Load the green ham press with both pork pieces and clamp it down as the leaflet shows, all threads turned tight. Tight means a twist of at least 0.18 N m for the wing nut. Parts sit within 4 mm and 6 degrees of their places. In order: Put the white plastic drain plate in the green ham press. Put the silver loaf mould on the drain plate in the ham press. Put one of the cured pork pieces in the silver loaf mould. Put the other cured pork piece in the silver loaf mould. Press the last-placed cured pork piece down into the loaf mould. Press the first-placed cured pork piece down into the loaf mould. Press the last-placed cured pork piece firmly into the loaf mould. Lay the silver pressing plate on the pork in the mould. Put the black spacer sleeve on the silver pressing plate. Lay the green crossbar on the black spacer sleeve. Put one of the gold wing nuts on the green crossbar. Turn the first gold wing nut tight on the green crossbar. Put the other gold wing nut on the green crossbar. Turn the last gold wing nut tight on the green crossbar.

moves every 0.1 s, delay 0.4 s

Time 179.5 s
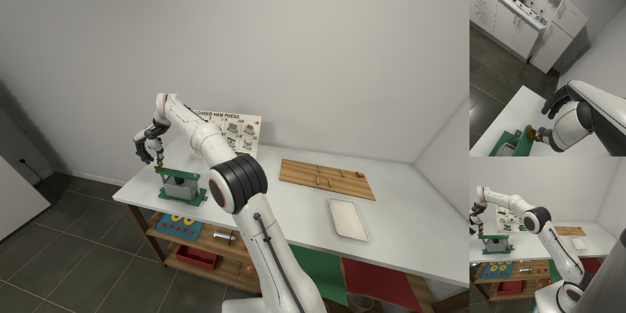C536 R408616397500600500405500531031t521542676i534595678m509595678r486557594l469555584e500562307

R480499489499502499500t504498501
R478499501499502500500
R482500512t504503500
R492499520500502500500t502505499
R502499524t499507499
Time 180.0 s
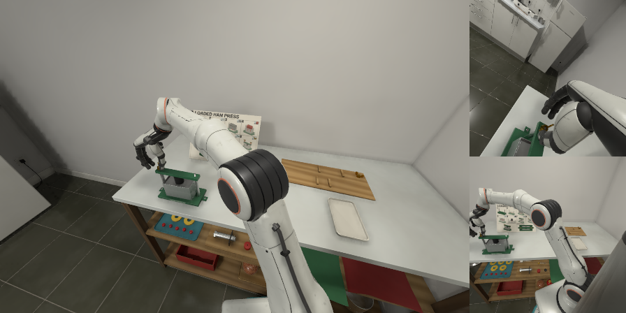C536 R409616388500600501406500535037t517536677i534595678m509595678r486557594l469555584e504553298

R514499521501502501500t496506499
R522499515t494504499
R525499503501501501500t493501499
R523499492501502500500t494497500
R515499482t497496500
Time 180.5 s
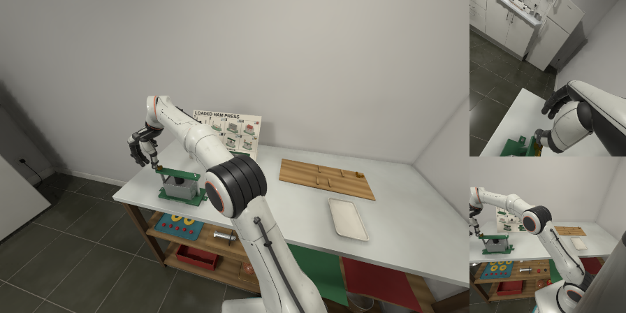C536 R402616394501600499407501538037t527536677i534595678m509595678r486557594l469555584e497561305

R505498476500502500500t499495501
R493499478t501495501
R484499483500502500500t502496501
R479500494t504498500
R479499504500502500500t505501500
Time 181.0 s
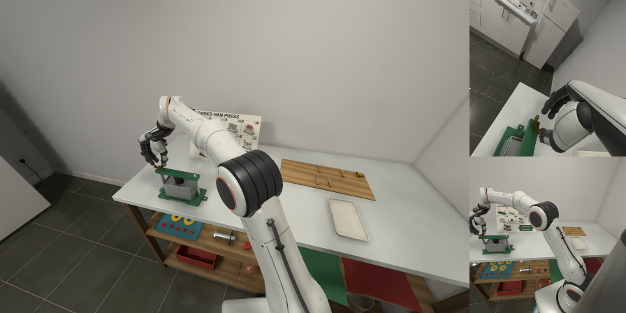C536 R412617395500600500409500541032t519542676i534595678m509595678r486557594l469555584e504555300

R485499515500502500500t504504500
R494499522500502500500t502507499
R507499524t500507499
R517499521501502501500t496506499
R523499511501502501500t495504500
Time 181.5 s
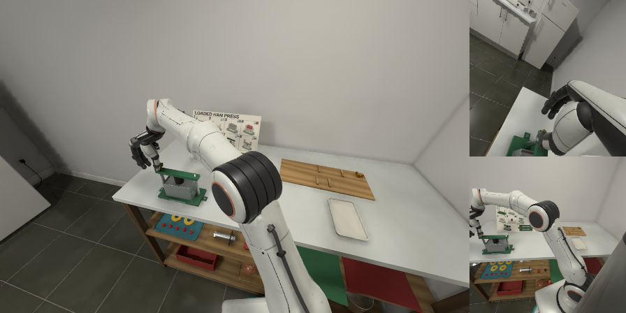C536 R404617389500600500410500544042t521531677i534595678m509595678r486557594l469555584e501555298

R526499500t494500500
R521499488501501500500t495497500
R512499479500502500500t497496501
R500499476500502500500t499495501
R490499479500502500500t501495501
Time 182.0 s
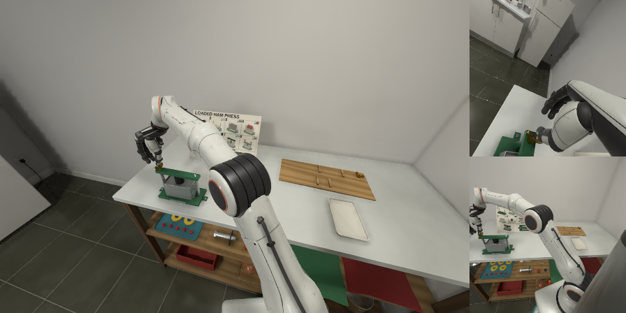C536 R407617398500600500412500548031t524543676i534595678m509595678r486557594l469555584e500559303

R482499487500502499500t503496500
R478499497t504499500
R480499508500502500500t505502500
R487499517t504505500
R498499522500502501500t502507499
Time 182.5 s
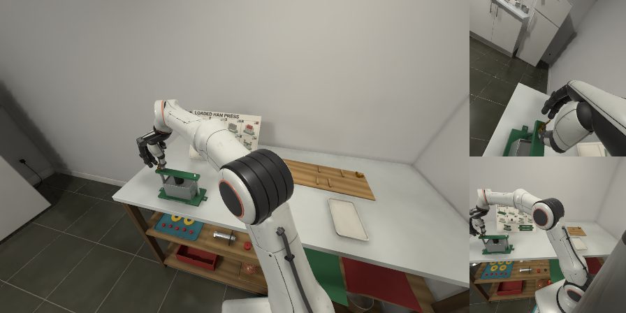C536 R411617390499600501413499550034t517539676i534595678m509595678r486557594l469555584e505551295

R510499523t499507499
R520499518501502501500t496505499
R525499508501502500500t494503499
R524499495t494499500
R519499485500501500500t496497500
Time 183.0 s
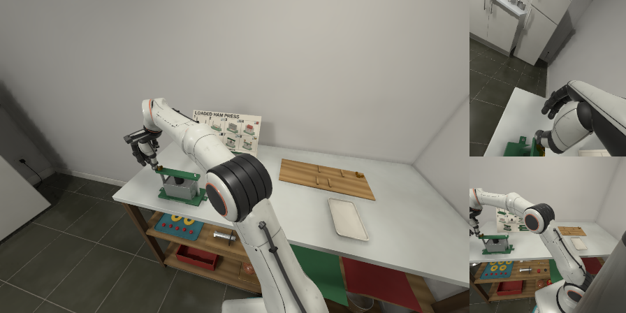C536 R402617394500600500416501554038t526535677i534595678m509595678r486557594l469555584e499558301

R508499478500502500500t498496501
R497499476500502500500t500495501
R486499481500502500500
R482499489t503496501
R496499496500501500500
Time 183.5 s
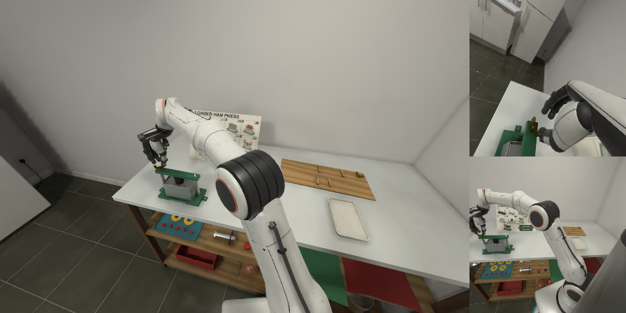C536 R412617396500600500417500556031t520542676i534595678m509595678r486557594l469555584e504553298

R519499501t505502500
R523498502t503502500
R511498500t501502500
hold
hold
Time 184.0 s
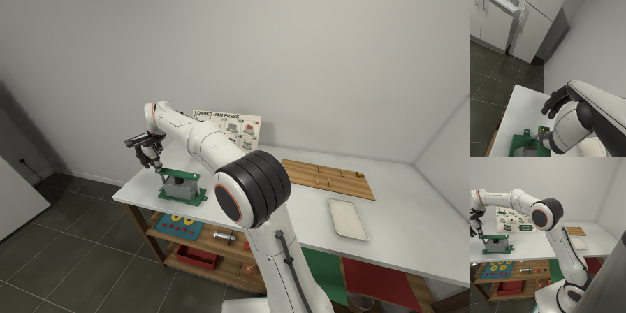C536 R408617389500600500419500559039t519535677i534595678m509595678r486557594l469555584e504551293

R501499499500502499500t499503500i500498500m500497500
R502499499500503500500t499506500i500495500m500494500
R501499499500503500500t500506500
R501499500500503500500t500506499i500495500m500494499
R500499499500503500500t500506499i500495500m500494499
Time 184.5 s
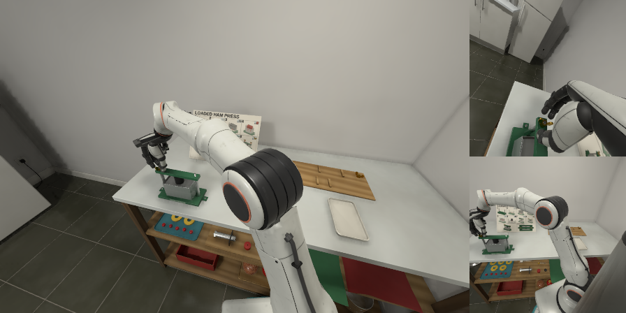C536 R414617389500600500419500559036t522537677i534595678m509595678r486557594l469555584e507549292

R501499499501503500500t500505500i500495500m500495500
R501498499501503500500i500495500m500496500
R502498499500503500500t500503500i500495500m500495500
R501499499500504500500t500505500i500495500m500495500
R501499499500505500500t500505500i500494500m500500499
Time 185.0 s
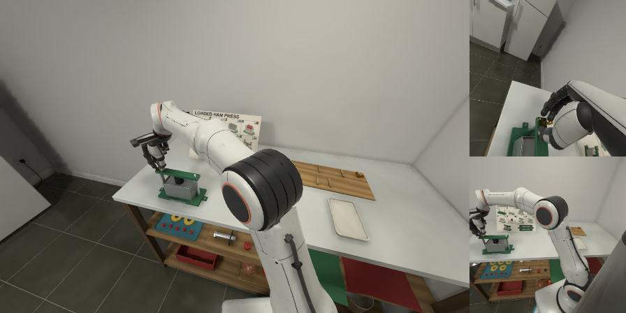C536 R414617389500600500422500563022t521544677i534589678m509587678r486557594l469555584e507549291

R501499499500510500500t500500499i500494500m500501499
R501499499500516500500t500499499i500494500
R501499499501519500500t500507498i499498499m500496499r500500499
R501499499501519500500t501517496i498495498m499491497r500500496l501501497
R501499499500519500500t503526492i497492496m499487495l501501496
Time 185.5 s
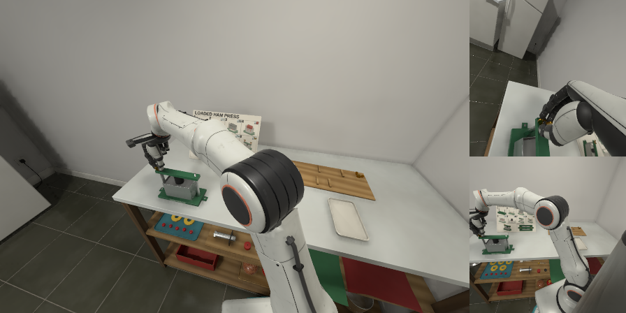C536 R414617389500600500427500569010t521550677i534580678m509582679r486557594l469555584e507548290

R501499500500519499500t503527491i497490496m499486494r500500496
R501500500501519499500i498489495r500500496l501501496
R501500500501519499500r499500496
R501500500500519499500i498490496r499501496l501501497
R501500501500519499500r500501496l500501497
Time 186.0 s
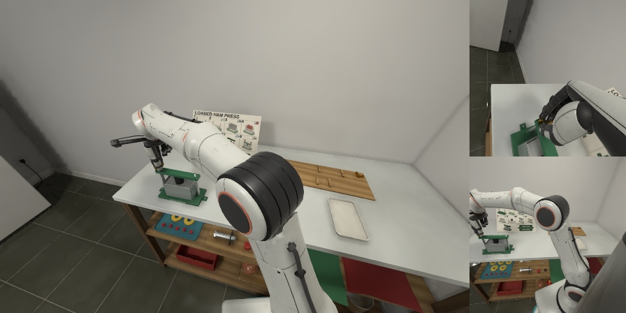C536 R413617389499600500454500589006t521552677i533577678m509583678r486557591l470556582e505548287

R501500501500519499500
R502500501500519499500i498492497r500501496l500501497
R502500500500519499500
R502500500500519499500i498493497m499486493r499501497l500501498
R502501501500520499500
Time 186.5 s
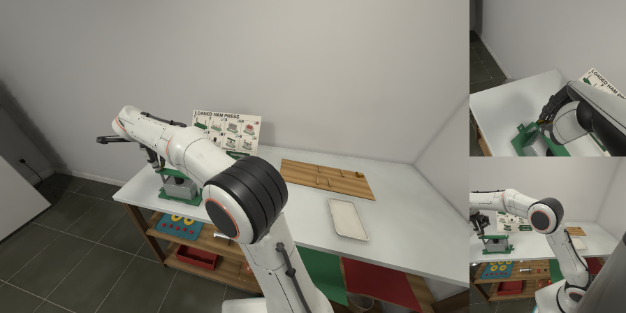C536 R413617389499600500485500599005t521552677i534575677m509583678r486558585l470558577e500550288

R502501501500520498500t506526491i499494498m499484492r499502498
R502501500500520498500
R502501500500518499500t508526491i499497499m498483492r500502499l500500499
R502501500499512499500
Rt509526491m498481491
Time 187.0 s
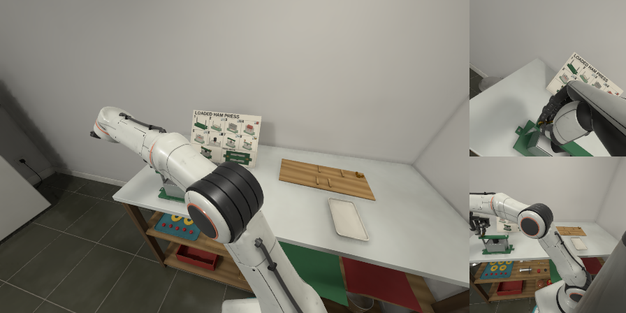C536 R413617389498600500524500597005t518552677i533573676m509584679r486559580l469559573e492556291

hold
hold
R501499499500500500500t510526491i500498499
hold
hold
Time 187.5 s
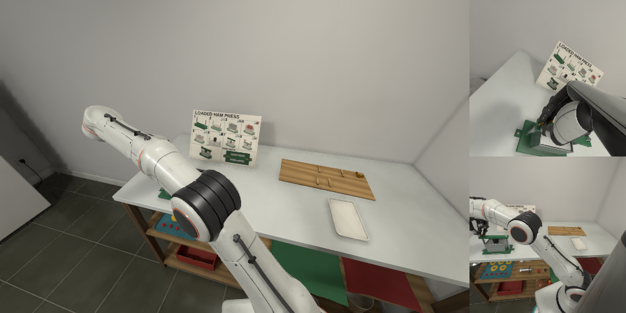C536 R413617390499600501547500588005t517552677i532572676m509586679r486561579l468559572e485563295

Rt510525491m498480490
R501499499500500500500
hold
Rt511524491i500499500m497479489
hold
hold
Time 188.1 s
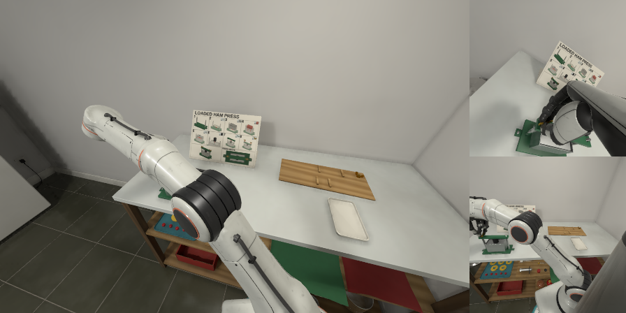C536 R413616389499600500546500589004t518553676i533571676m510586680r486561579l468559572e485563295

Rt505511497i499500500m500489495
Rt500499501i500500499m501500500
Rt500498501i500501500m501501500
Rt500498500i500502500m500501500
Rt501498499i500503500m500502499
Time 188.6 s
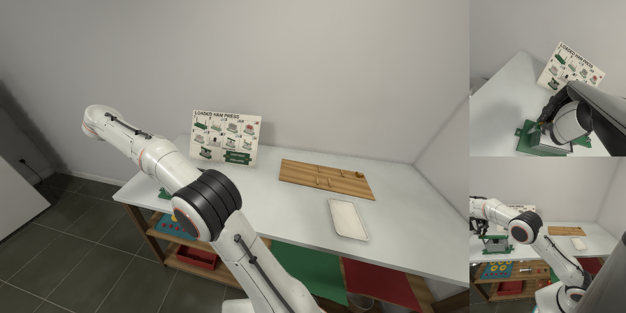C536 R413616389499600500545501589002t519555676i533572676m509586680r486561579l468559572e485563294

Rt501497499i500503500m500502499
Rt502490500i501512501m500507499r500498505l501498504
Rt503488501i501514502m499506499
Rt502492501i501512502m499502499r500497509l501497508
Rt501498500i500506501m500497499r500499506l500499505
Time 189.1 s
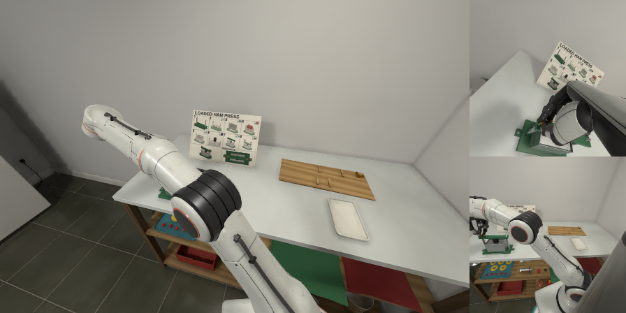C536 R413616389499600500546500589008t518552676i533574676m510588680r486561579l468559572e485563294

R502496499500501500500i500503500m500497500r500500505l501499503
R503492500500501499500t500501500m500498500r500500503l501500502
R507486500500501499500i500501500r500500503l501500502
R513481500500501500500r500500503l500500502
R525480501500502500500i500501500r500499502l500500503
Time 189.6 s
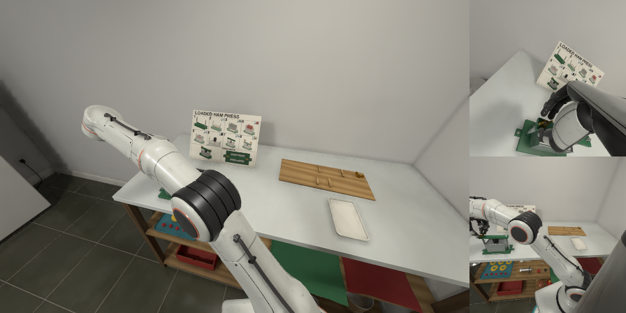C536 R413616389499600500546500589029t521540677i534589678m509594678r486558587l469556579e485563294

R539486502500502500500r500499502
R550495502500503500500
R558502502500504500500
R562507503500504500500
R562508502500504499500
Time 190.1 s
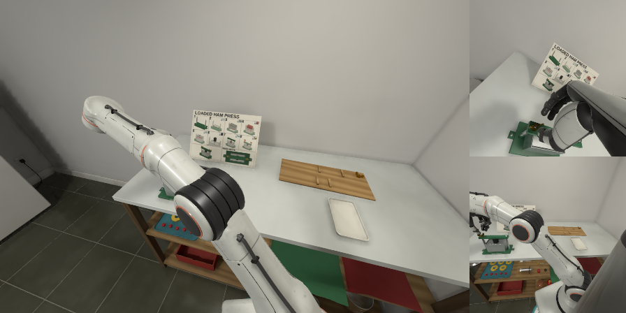C536 R419609390500600500548500588028t521542676i534591678m509591678r486558593l469556583e488561294

R562507502500505499500
R562507503500505499500
R562507503500504499500
R562507503500504499500
R562507503500504499500
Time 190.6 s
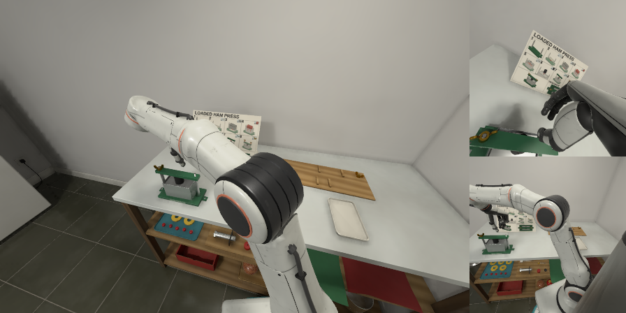C536 R445611391499600500553500585028t521542676i534592678m509591678r486557594l469556585e507546285

R562508503500504498500
R562508503501505499500
R562507503501505499500
R562507503500504499500
R562507503500504499500
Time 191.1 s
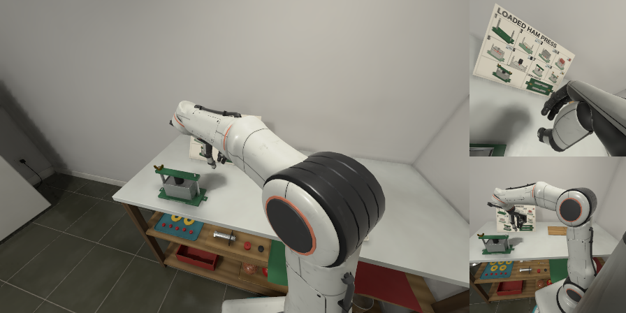C536 R482616393499600500560501580028t521542676i534592678m509591678r486557594l469556585e522540277

R562507503501504498500
R562507503501504498500
R561508503500504499500
R562508503500505499500
R561507504501505498500
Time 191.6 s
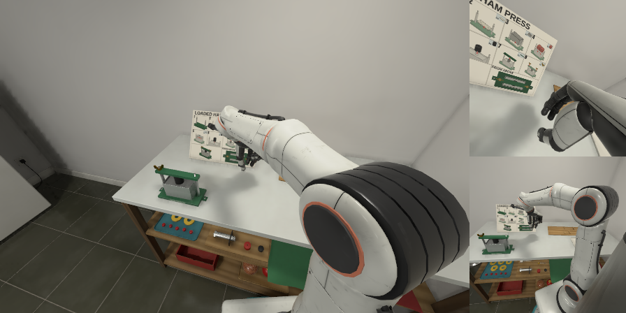C536 R515621395499600499565501576028t521542676i534592678m509591678r486557594l469556585e530538270

R562507504501504498500
R561508504501504499500
R562508503501504499500
R562508503501505498500
R561507504501505498500
